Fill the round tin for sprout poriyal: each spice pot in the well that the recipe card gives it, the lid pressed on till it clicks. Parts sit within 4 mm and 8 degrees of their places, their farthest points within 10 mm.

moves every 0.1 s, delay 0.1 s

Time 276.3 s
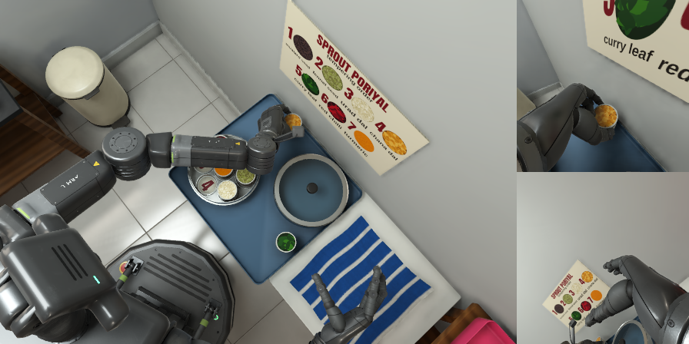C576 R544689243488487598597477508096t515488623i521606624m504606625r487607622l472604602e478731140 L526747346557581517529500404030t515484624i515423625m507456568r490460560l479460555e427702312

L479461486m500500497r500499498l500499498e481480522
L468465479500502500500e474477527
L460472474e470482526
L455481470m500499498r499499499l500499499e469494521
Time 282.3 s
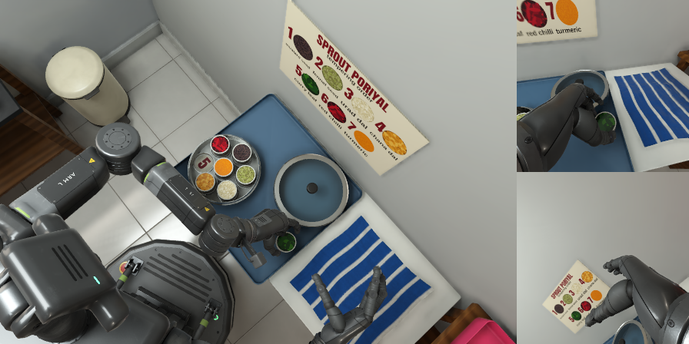C576 R544689243488487598597477508096t515488623i521606624m504606625r487607622l472604602e478730140 L519741264540583462431500427039t515490624i515416625m507457574r490460566l479461559e422705315

hold
L499506500t500503500i500497500
L499512500i500496500e496515495
L498518501t500503500e494524492
L498519500
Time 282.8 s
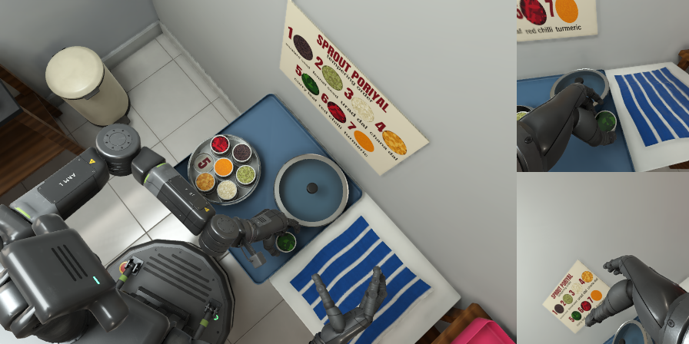C576 R544689243488487598597477508096t515488623i521606624m504606625r487607622l472604602e478730140 L519744264540583462432500427042t515492624i515414625m507457574r490460566l479461559e422707314

L499516500
L499511500
hold
L499501500
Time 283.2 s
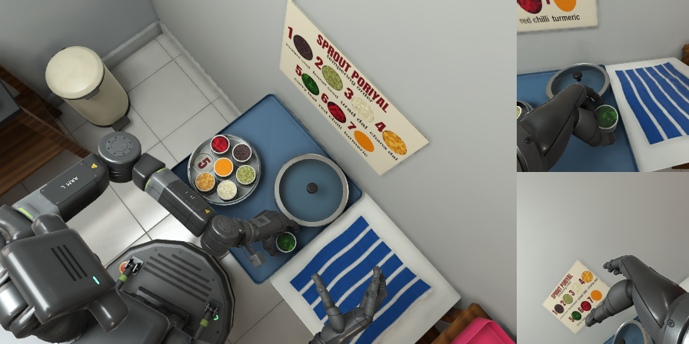C576 R544689243488487598597477508096t515488623i521606624m504606625r487607622l472604602e478730140 L519750264540583462432500427044t515493624i515413625m507457574r490460566l479461559e420713312

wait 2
L499499499
Lt500494500i500505500
Lt500489500i500511500
Lt500488500i500512500
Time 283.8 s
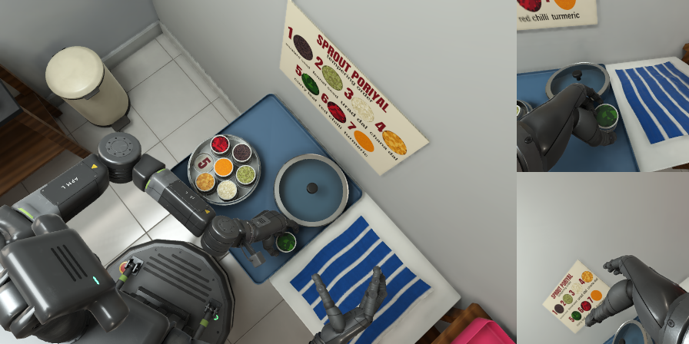C576 R544689243488487598597477508096t515488623i521606624m504606625r487607622l472604602e478730140 L519751264540583462432500427036t515489624i515418625m507457574r490460566l479461559e419714312

Lt500498500i500502500
Lt501493499i501507499m500500498r500500498l500500499
Lt501485498i501515498m500500497r500500497l501500497
Lt502481497i502519497m500500497
Lt501482497m500500497r500500497
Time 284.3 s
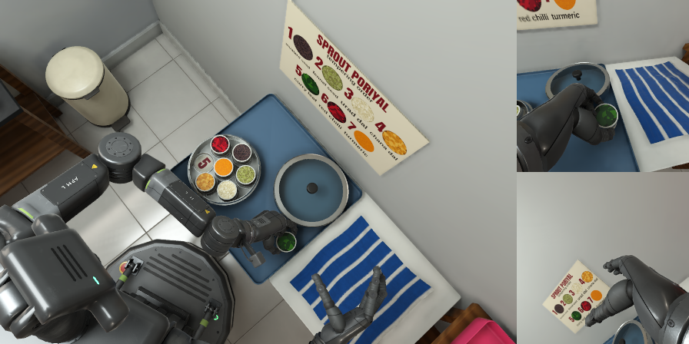C576 R544689243488487598597477508096t515488623i521606624m504606625r487607622l472604602e478730140 L519751264540583462432500427030t515484624i515422625m507456572r490460563l479461557e419714312

L499494500t501478496i502521496m500500497r500500497l500500498
L499487500m500500497l500500498
L498477501500499500500t502479496m500500497r500500497l500499498
L495469504500497500500
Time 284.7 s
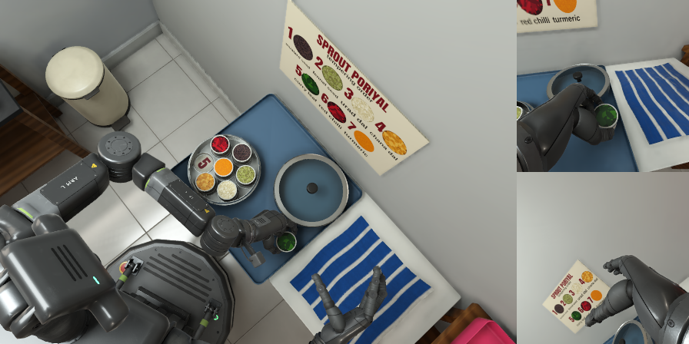C576 R544689243488487598597477508096t515488623i521606624m504606625r487607622l472604602e478730140 L519747264540583462432500427029t514484624i515422625m507456568r490460560l479460554e420712313

L487464511500495500500m500500497r500499497l500499498e497483512
L477462521500493500500e487481519
L468466530500493500500m500500497l500499498e477484523
L462473536500492500500m500499498r499499499e467489525
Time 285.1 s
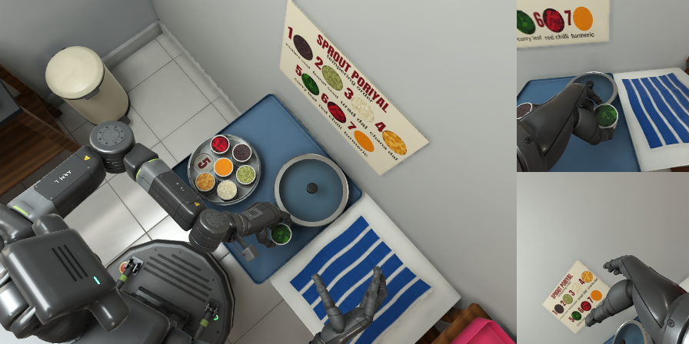C576 R544689243488487598597477508096t515488623i521606624m504606625r487607622l472604602e478730140 L512733271544583466438500422029t515484624i515422625m507456565r491459558l479459552e415706319

L459482540500492500500e460492525
L457488542500492500500e454494523
L456493542500492500500m500499499r500499499e450496520
L456496542500493500500e448497517
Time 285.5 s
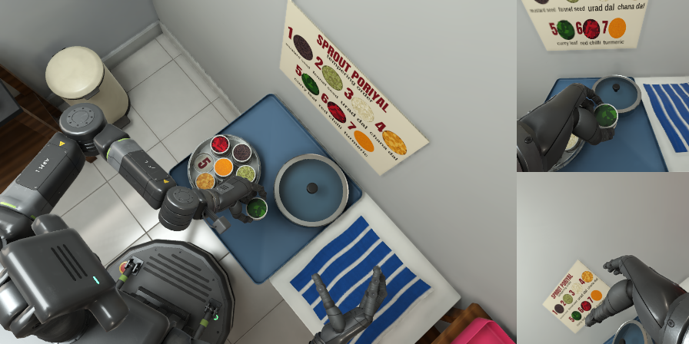C576 R544689243488487598597477508096t515488623i521606624m504606625r487607622l472604602e478730140 L496728288547583470447500415030t515484624i515422625m507455563r490458557l478459552e398703328

L457499541500493500500e446498513
L457501542500492500500e444497510
L456502542500492500500e443496505
L456505542500492500500e442496502
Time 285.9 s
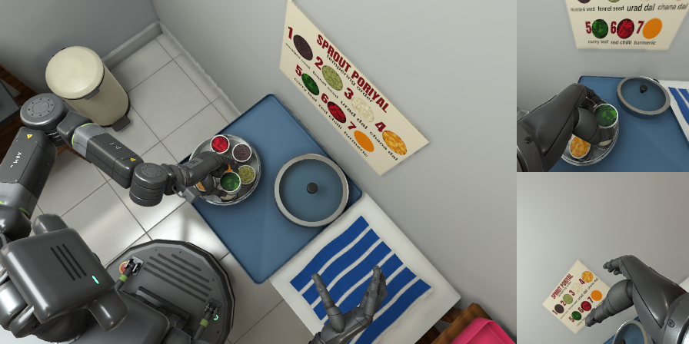C576 R544689243488487598597477508096t515488623i521606624m504606625r487607622l472604602e479731140 L479728304550583476456500410030t515484624i515422625m507455563r490458556l478459551e376702333

L459506539500492500500
L465509533500492500500
L472510525500493500500
L480511518500494500500
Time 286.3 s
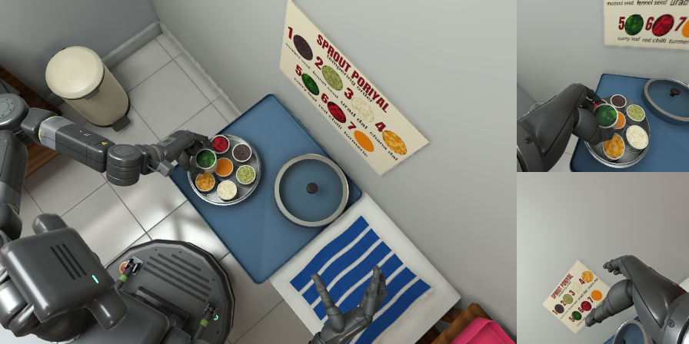C576 R544689243488487598597477508096t515488623i521606624m504606625r487607622l472604602e479731140 L467731317552583480465500406030t515484624i515422625m507455563r490458556l478459551e361702332

L487509512
L494505506500498500500
hold
hold
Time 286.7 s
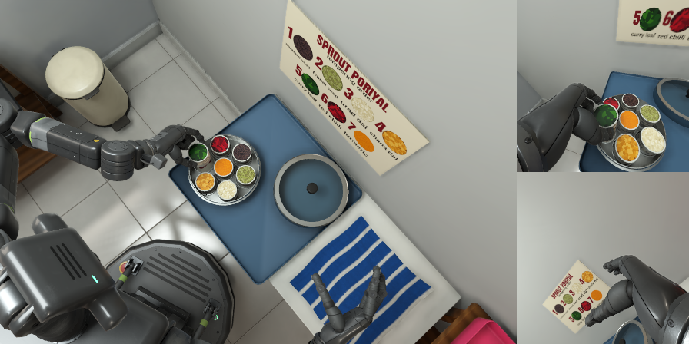C576 R544689243488487598597477508096t515488623i521606624m504606625r487607622l472604602e479730140 L462734321553583482469500405030t515484624i515422625m507455563r490458556l478459551e354703330

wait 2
L499507499
L499516499e499506497
L499525499e498510496
L500528499e498512495
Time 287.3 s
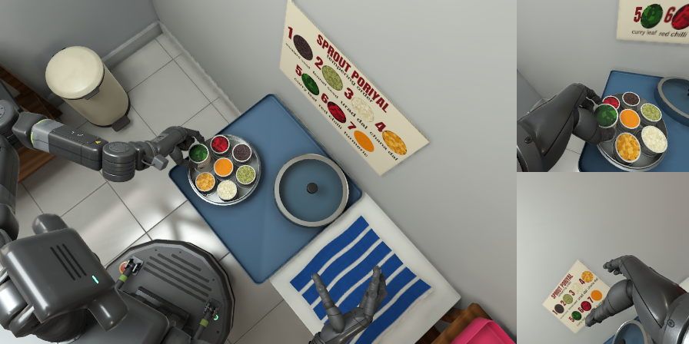C576 R544689243488487598597477508096t515488623i521606624m504606625r487607622l472604602e479730140 L462738321553583483469500405030t515484624i515422625m507455563r490458556l478459551e353705329

L499526499
L500520500
L499514500
L499509500
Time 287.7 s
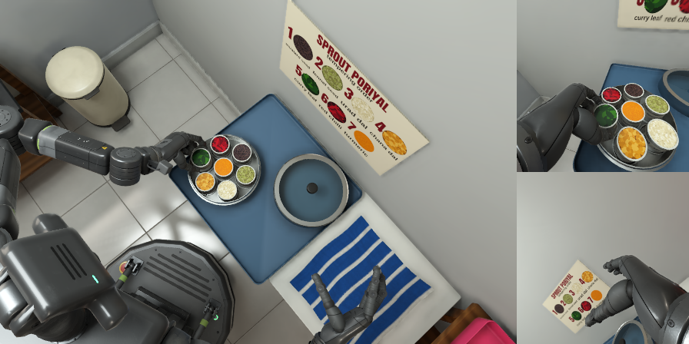C576 R544689243488487598597477508096t515488623i521606624m504606625r487607622l472604602e479730140 L462747321553583482469500405030t515484624i515422625m507455563r490458556l478459551e353709327

L499504499
hold
hold
hold
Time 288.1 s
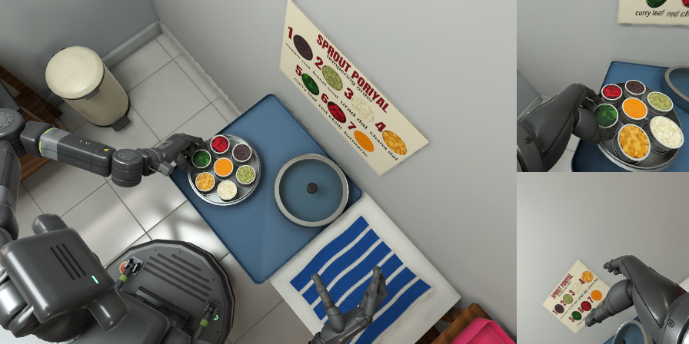C576 R544689243488487598597477508096t515488623i521606624m504606625r487607622l472604602e479730140 L462750321553583483469500405031t515484624i515421625m507455563r490458556l478459551e352710327

Lt500489499i501511499
L500499500t499500500i500501500
Lt500501500i500499500
L500498500t500502500i500499500
L500497500t500502500i500498500
L500494500t500502500i500498500
L501488499t500504500i500496500m500501504r500501503l500501502
L503481498i500497500m500502507l501503503
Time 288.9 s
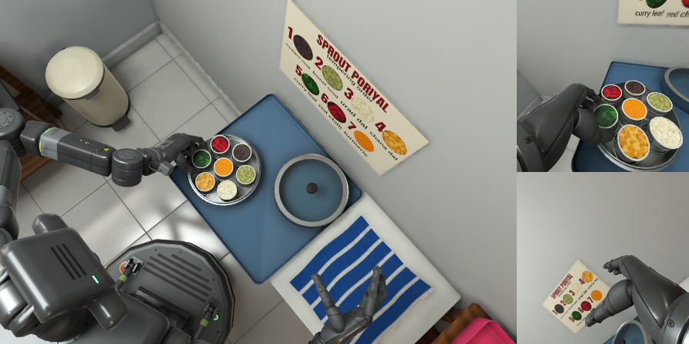C576 R544689243488487598597477508096t515488623i521606624m504606625r487607622l472604602e479731140 L462749321553583482469500405035t515487624i515419625m507455563r490458556l478459551e353710327

L513476496500501500500m500502507r500503505l500502505
L525475493500503500500m500501507r500501506e529490510
L540479489500504500500l501500503e544493510
L549484487500505500500m500499503r500499503l501500502e553496508
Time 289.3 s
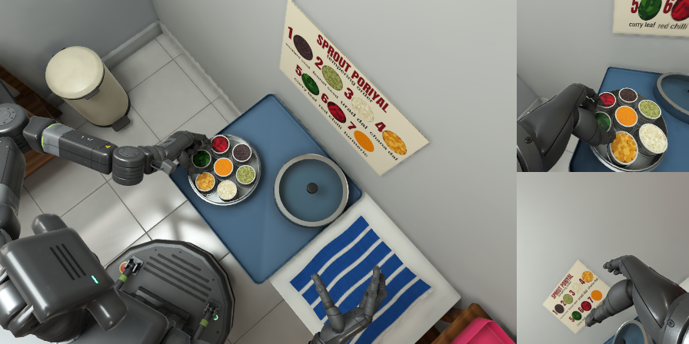C576 R544689243488487598597477508096t515488623i521606624m504606625r487607622l472604602e478731140 L469740319553583481467500406039t515490624i515416625m507457572r490460563l478461556e363706330

L555489485500505499500r500500502e558500504
L556492485500505499500m500500501r500500502l500500502e557500499
L556495484500505499500e556500495
L556496484500505499500e554499491
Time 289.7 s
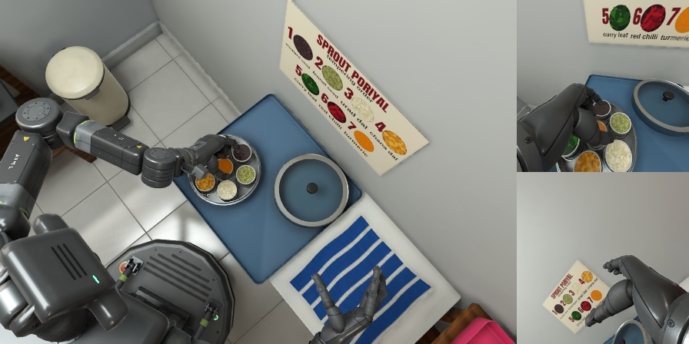C576 R544689243489487598597477508096t515488623i521606624m504606625r487607622l472604602e479730140 L491736313552583477460499408039t515491624i515416625m507456574r490460566l479461559e385706330

L556499484500505499500e552499488
L556499484500505499500e551498485
L556501484500505499500e550498482
L555501485500505499500e548497479
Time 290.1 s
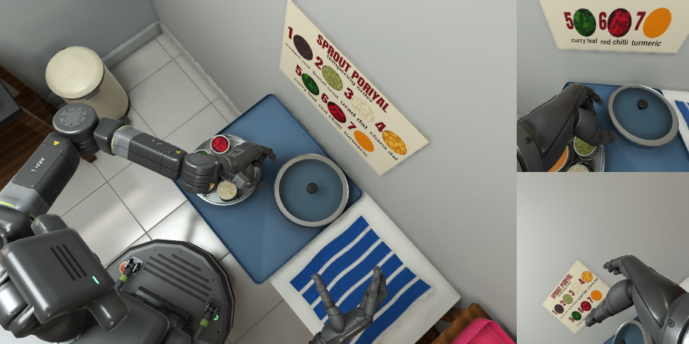C576 R544689243489487598597477508096t515488623i521606624m504606625r487607622l472604602e479730140 L510736308550582474455499411039t515491624i515416625m507457574r490460566l479461559e401706327

L551503486500506498500e543493479
L545504488500505498500e537486482
L536506491500504499500e530488484
L527506493500503499500e523494485
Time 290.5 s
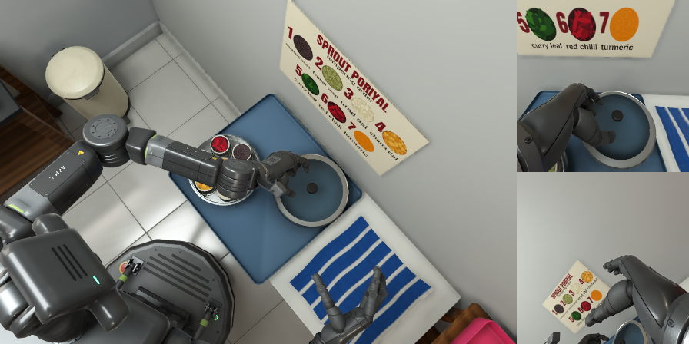C576 R544689243489487598597477508096t515488623i521606624m504606625r487607622l472604602e478730140 L533738301549582469447500415039t515491624i515416625m507457574r490460566l479461559e421701317

L514504497
L504501499
L499499500
hold
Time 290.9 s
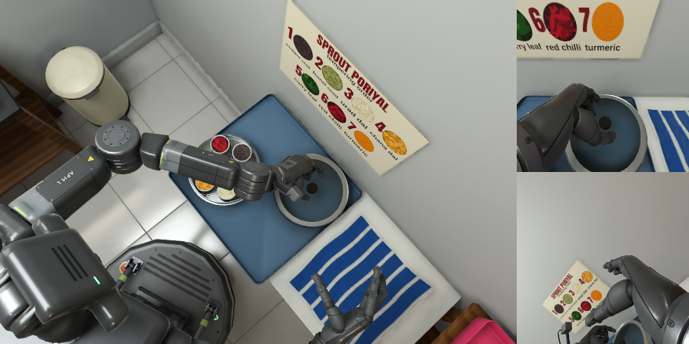C576 R544689243488487598597477508096t515488623i521606624m504606625r487607622l472604602e478730140 L538740300549581468446500416039t515491624i515416625m507457574r490460566l479461559e424701315

hold
L499504500t500495500i500505500
L499510499
L499515499i500505500
L499516500t500496500i500503500
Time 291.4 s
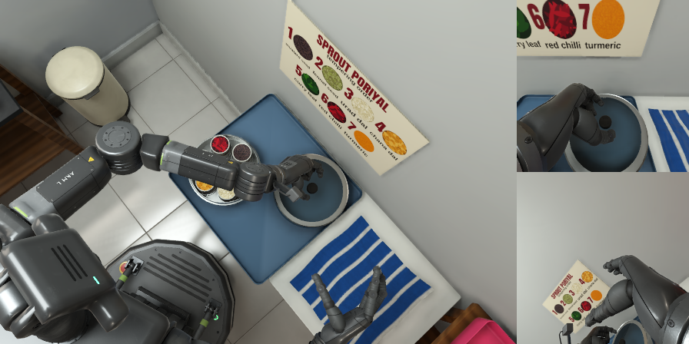C576 R544689243488487598597477508096t515488623i521606624m504606625r487607622l472604602e478730140 L538742299549581468446500416033t515487624i515421625m507457574r490460566l479461559e424703314

L499513500t500498500i500504500
L499509500t501491499i501510499m500500498r500500498l500500498
Lt500499500i500501500m499500500r500499500l501500500
Li500497500m500500501r500500501l500500501
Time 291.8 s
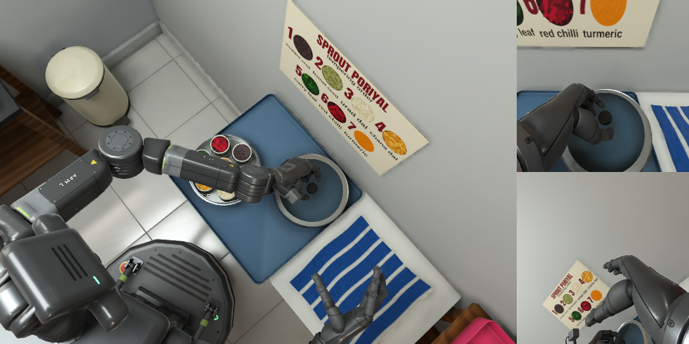C576 R544689243488487598597477508096t515488623i521606624m504606625r487607622l472604602e478730140 L538748300549581468446500416024t515481624i515428625m507457573r490460565l479461558e424706313

Lr500500501
hold
hold
Lt500494500i500506500
Lt500488500i500512500
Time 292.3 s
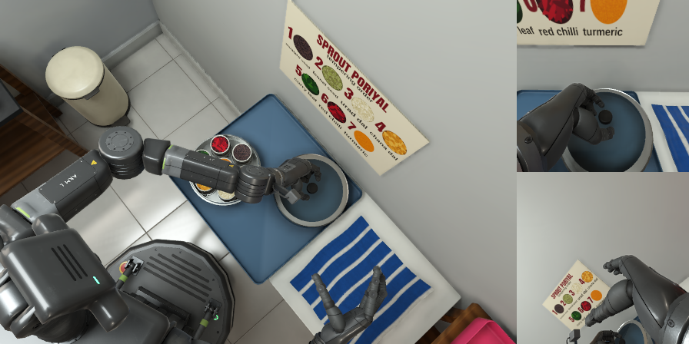C576 R544689243488487598597477508096t515488623i521606624m504606625r487607622l472604602e478730140 L538748300549581468446500416029t515483624i515423625m507457575r490460566l478461560e424706313

Lt500487500i500512500
Lt500488500i500512500
Lt500498499i500503499m500500499
Lt502486495i503515495m500500497r500500498l501500498
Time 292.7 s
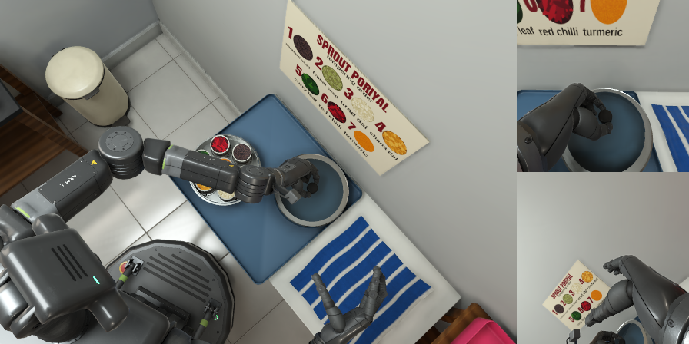C576 R544689243488487598597477508096t515488623i521606624m504606625r487607622l472604602e478730140 L538748300549581468446500416014t515474625i515433626m507457575r490460566l478461560e424706313

Lt503473489i505527488r500500497
Lt504467486i506531485m500500497r500500497l501500497
L499494499i505530486m500500497r500500497l501500497
L499488499t504466486i506532486m500500497r500500497
